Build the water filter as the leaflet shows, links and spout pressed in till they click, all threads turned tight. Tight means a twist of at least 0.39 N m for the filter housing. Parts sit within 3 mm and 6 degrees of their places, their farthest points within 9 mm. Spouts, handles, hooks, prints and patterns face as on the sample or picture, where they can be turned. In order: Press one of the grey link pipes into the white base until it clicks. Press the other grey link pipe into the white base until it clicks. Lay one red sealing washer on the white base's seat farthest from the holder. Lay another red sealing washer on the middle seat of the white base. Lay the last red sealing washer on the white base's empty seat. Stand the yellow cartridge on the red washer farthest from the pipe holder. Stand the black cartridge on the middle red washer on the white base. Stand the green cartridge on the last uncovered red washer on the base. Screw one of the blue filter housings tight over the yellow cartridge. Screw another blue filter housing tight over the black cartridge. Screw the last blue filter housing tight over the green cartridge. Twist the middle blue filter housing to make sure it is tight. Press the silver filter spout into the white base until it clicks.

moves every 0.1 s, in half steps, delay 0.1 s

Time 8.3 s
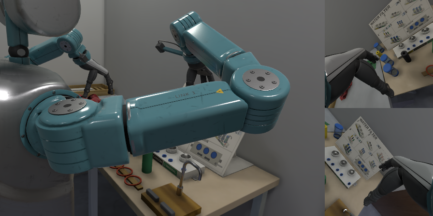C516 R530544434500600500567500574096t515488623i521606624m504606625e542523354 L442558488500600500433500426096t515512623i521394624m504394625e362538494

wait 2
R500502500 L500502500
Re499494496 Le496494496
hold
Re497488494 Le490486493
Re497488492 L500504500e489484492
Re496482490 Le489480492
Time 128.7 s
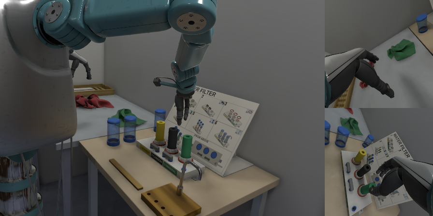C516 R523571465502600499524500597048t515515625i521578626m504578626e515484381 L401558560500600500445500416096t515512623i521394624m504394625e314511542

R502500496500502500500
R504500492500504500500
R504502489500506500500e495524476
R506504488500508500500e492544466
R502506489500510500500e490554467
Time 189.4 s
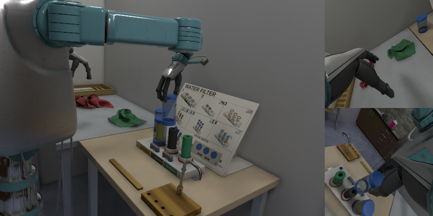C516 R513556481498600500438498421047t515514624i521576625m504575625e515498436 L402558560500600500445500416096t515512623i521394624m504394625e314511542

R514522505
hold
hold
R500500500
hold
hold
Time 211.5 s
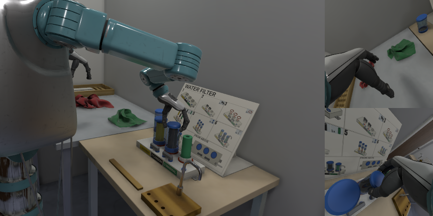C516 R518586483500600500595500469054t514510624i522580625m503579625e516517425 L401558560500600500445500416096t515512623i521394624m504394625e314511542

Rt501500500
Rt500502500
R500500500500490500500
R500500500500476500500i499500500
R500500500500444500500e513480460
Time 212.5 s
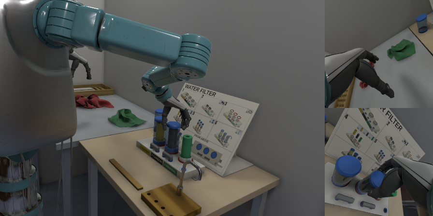C516 R518586483501600500587500549062t515508624i521585625m504585625e520511407 L401558559500600500445500416096t515512623i521394624m504394625e314511542

R499500498501402502500e498472451
R503498500501422502500
R501498502500434500500
R500500500500440500500
R500500500500446500500e504474515
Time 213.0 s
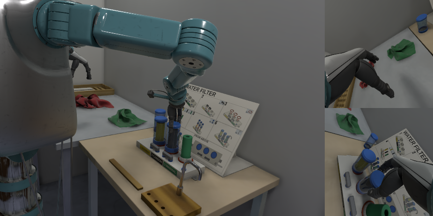C516 R517586483500600499521501598062t515508624i521585625m504585625e519504396 L401558560500600500445500416096t515512623i521394624m504394625e314511542

R503498500502450499500
R501498502500454500500e500506507
R500502500500454500500
R498502497500448500500e498534504
R499500498500434500500
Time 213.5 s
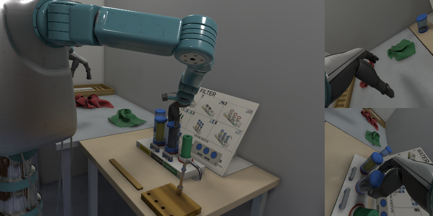C516 R518586483500600500476500597062t515508624i521585625m504585625e520503398 L401558560500600500445500416096t515512623i521394624m504394625e314511541

R497500500500418500500
R498498501500404500500
R499500498500394500500
R499500498500386500500
R500500500499384498500e482512615
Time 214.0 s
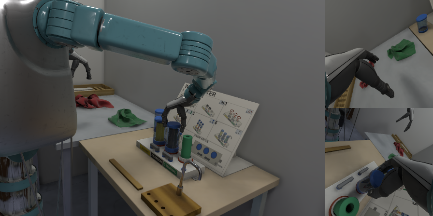C516 R518586483500600500415500553062t515508624i521585625m504585625e520511411 L401558560500600500445500416096t515512623i521394624m504394625e314511542

R500502500499382498500
R502500499499382498500
R503500498498384497500e468496590
R504500499499384496500
R506498501499392496500
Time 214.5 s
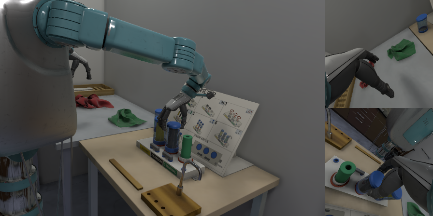C516 R517586483499600501413499451062t515508624i521585625m504585625e513513438 L401558560500600500445500416096t515512623i521394624m504394625e314511542

R503500500498410497500
R503500500499440498500e493486518
R503500500499474498500
hold
hold
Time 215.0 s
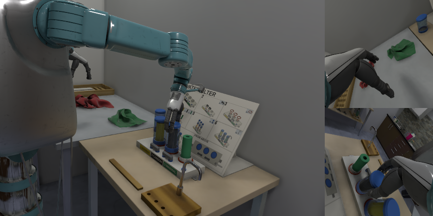C516 R518586483500600500462500407062t515508624i521585625m504585625e509510445 L401558560500600500445500416096t515512623i521394624m504394625e314511542

R500500500502500499500t500503500i500497500m500497500
R499500498t500505500i500495500m500495500
Rt500505500m500495500
R500502500500504500500t500505500i500495500m500495500
R500502500500520500500t500499500i500495500m500495500
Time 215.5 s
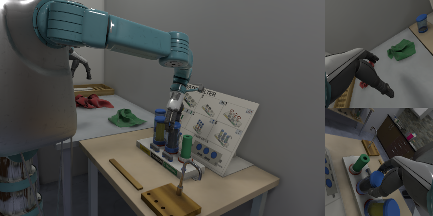C516 R518586483501600500462501407055t515511624i521581625m504581625e510510445 L401558560500600500445500416096t515512623i521394624m504394625e314511542

R500500500500542500500i500495500m500495500
R499500498501570502500t500501500i501500500m500499500
R500500500501594502500t501517498i500491498m500495498
R500502500500606500500t502532494i499482496m500490497e522504450
R498502501500608500500t504541488i499475493m500485495
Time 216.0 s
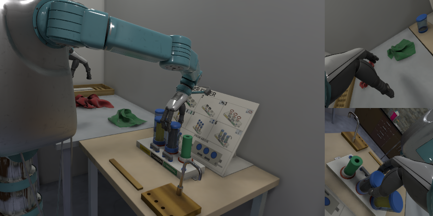C516 R518586482500600501423501436050t515513624i521577625m504578626e512513440 L401558559500600500445500416096t515512623i521394624m504394625e314511542

R498500501501608502500t504539489
R498500501501608502500t504540488i499473493m500483496e528494401
R500500503501606502500
R501500502501606502500
R501500502500608500500e509480403
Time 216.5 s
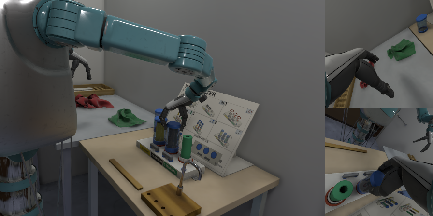C516 R517586483501600500404501529046t515515624i522576625m503577625e519512418 L401558559500600500445500416096t515512623i521394624m504394625e314511542

R501502502500606500500
R503502500503588500500e501472439
R503500500503570500500
R503502500500562500500
R503502500500558500500
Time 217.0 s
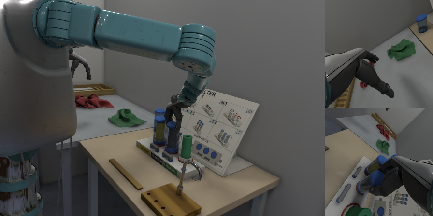C516 R517586483500600500460500592046t515515624i522576625m503577626e520506399 L401558560500600500445500416096t515512623i521394624m504394625e314511542

R502502499500554500500
R502502499500552500500e497506482
R502502499500552500500
R502502499500558500500e494532485
R502502499500570500500e492546489
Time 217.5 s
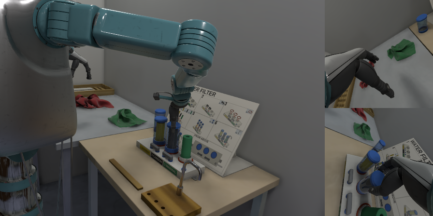C516 R517586483500600500509500600046t515515624i522576625m503577626e519505395 L401558560500600500445500416096t515512623i521394624m504394625e314511542

R504502499500582500500
R504500499502580499500
R503500498502572499500
R502500499500546500500
R502500499500518500500
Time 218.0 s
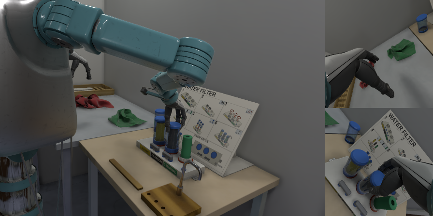C516 R518586483500600501569500573046t515515624i522576625m503577626e518515397 L401558560500600500445500416096t515512623i521394624m504394625e314511542

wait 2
Rt501525495i499483497m501490498
Rt500504500i500497500m500498500
Rt500499500i500501500m500501500
Rt500499500i500501500m500501500
Rt500499500i500502500m500502500
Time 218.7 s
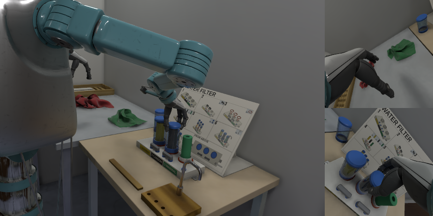C516 R518586483500600501575499567050t516512625i522578626m503578626e518516399 L401558560500600500445500416096t515512623i521394624m504394625e314511542

R500500500500500500500t499498500i500502500m500503500
Rt499494499i499507499m500507499
Ri499508499
Rt500497500i499505500
Rt500501500i500501500m501501500
R500500500500496500500
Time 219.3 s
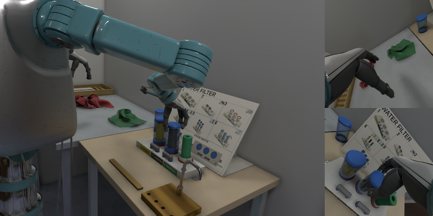C516 R518586483500600501575499567064t515507624i521586625m503585625e518515399 L401558560500600500445500416096t515512623i521394624m504394625e314511542

R500502500500486500500i500499500
R499502498500464500500
R499502498498432501500
R499500498498412501500
R500498500502420499500e502470483
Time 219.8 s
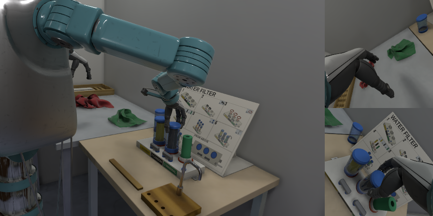C516 R518587483500600500553500585062t515508624i521585625m504585625e518513395 L401558560500600500445500416096t515512623i521394624m504394625e314511542

R500498500502434499500
R500500500500440500500
R502500499500442500500
R500500500500442500500
R498500501500442500500
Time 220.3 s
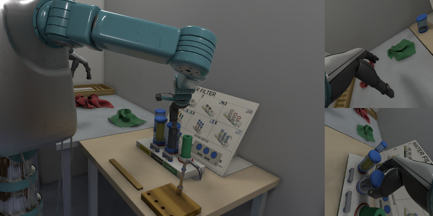C516 R518586483500600500493500600062t515508624i521585625m504585625e519508394 L401558560500600500445500416096t515512623i521394624m504394625e314511542

R498500501500442500500e503506528
R499500498500428500500
R499498498500410500500
R497500500500398500500
R498500501500392500500e494518595
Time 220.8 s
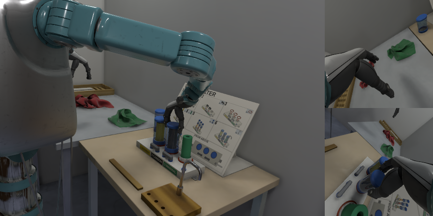C516 R518586483500600500435500576062t515508624i521585625m504585625e519511403 L401558559500600500445500416096t515512623i521394624m504394625e314511542

R499500498500388500500
R502500499499388498500
R502502499499390498500e474504605
R502500499498390497500
R502498499499388496500
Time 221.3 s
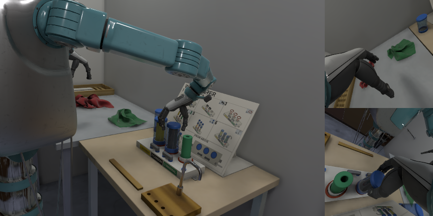C516 R517586483499600501401499486062t515508624i521585625m504585625e516515429 L402558560500600500445500416096t515512623i521394624m504394625e314511542

R502500499499388496500
R504502499498398497500e479488546
R503500500498416497500
R503500500499444498500
R502500499500474500500
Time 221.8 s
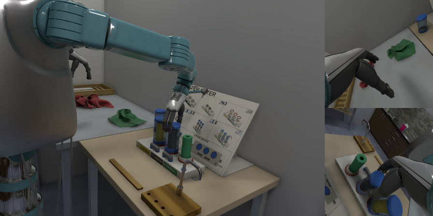C516 R518586483500600500452500412062t515508624i521585625m504585625e510513444 L401558560500600500445500416096t515512623i521394624m504394625e314511542

hold
hold
hold
R501500502t500506500i500494500m500495500
R500502503
R500502503499500498500i500495500m500495500
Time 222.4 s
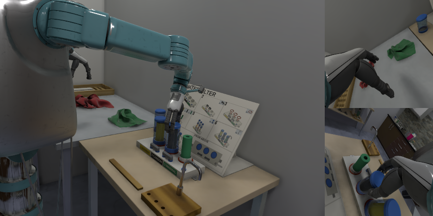C516 R518586483500600500462500407056t515511624i521582625m504582625e510513444 L401558560500600500445500416096t515512623i521394624m504394625e314511542

R500500500499504498500t499500500i500495500m500495500
R499500498500520500500i500495500m500495500
R499500498500544500500t500501500i499500500m499500500
R498500501500574500500t502517498i499493499m500497499
R498502501501600502500t503532494i499483497m500492498e515506466
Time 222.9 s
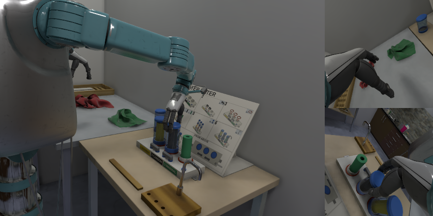C516 R518586483501600500442500418051t515512624i521578625m504578626e510514444 L401558559500600500445500416096t515512623i521394624m504394625e314511542

R500502500501612502500t504541488i499475494m500487496
R499502498500612500500i499475494
R497502500500612500500t504540488i499472493m501485496e533498405
R498500501500614500500t504540487
R498500501501614502500
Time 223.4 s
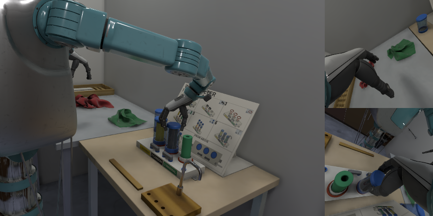C516 R518586483501600500400501506046t515516624i522577625m504577625e516515428 L401559559500600500445500416096t515512623i521394624m504394625e314511542

R498502501503612500500
R500502503502610499500e506476402
R501502502500606500500
R501502502501590502500e501468449
R501502502503570500500
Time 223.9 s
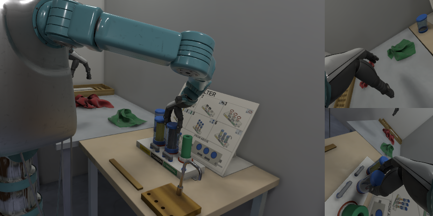C516 R517587483501600499451501587046t515516624i522577625m504577625e519510402 L401558559500600500445500416096t515512623i521394624m504394625e314511542

R501502502503560500500
R501502502501556502500
R501502502500556503500e497506482
R500502503500558500500e494524482
R501502502500560500500
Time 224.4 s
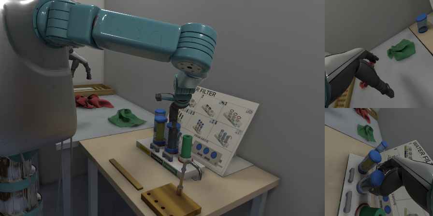C516 R517587483500600499503501600046t514516624i522577625m504577625e519506395 L401558559500600500445500416096t515512623i521394624m504394625e314511542

R501502502500560500500e494532495
R502502503500564500500
R504500502502562499500
R504500502502542499500t506540487
hold
